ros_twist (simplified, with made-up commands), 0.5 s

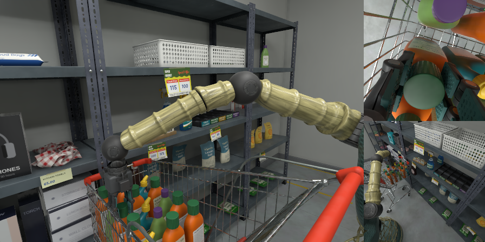R 1000 -126 261, 0 0 -100, -78 -62 0, 38. Base. Camera 809 528 709, -5 -98 -21, -100 6 -4

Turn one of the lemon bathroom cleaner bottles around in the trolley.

twist: {linear: {x: 0.000, y: 0.000, z: 0.046}, angular: {x: 0.00, y: 0.00, z: 0.76}}
gripper: {position: 0.000}
cmd_vel: {linear: {x: 0.000, y: 0.000}, angular: {z: 0.000}}
